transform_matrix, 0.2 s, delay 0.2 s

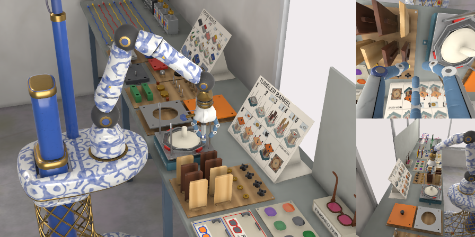R 424 -140 186, 4 4 -100, 45 89 6, 33, tips 0 -25 146, 21 12 146, -21 13 147. Base. Camera -224 -1748 1349, 27 80 -53, 95 -32 0
matrix: -0.892 0.451 0.045 0.424 0.452 0.891 0.040 -0.140 -0.022 0.056 -0.998 0.186; gripper: 0.033; thumb: 0.000 -0.025 0.146; index: 0.021 0.012 0.146; middle: -0.021 0.013 0.147
base: 0.000 0.000 0.000

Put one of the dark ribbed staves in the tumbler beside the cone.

matrix: -1.000 0.009 0.006 0.429 0.009 1.000 0.002 -0.168 -0.006 0.002 -1.000 0.163; index: 0.021 0.012 0.147
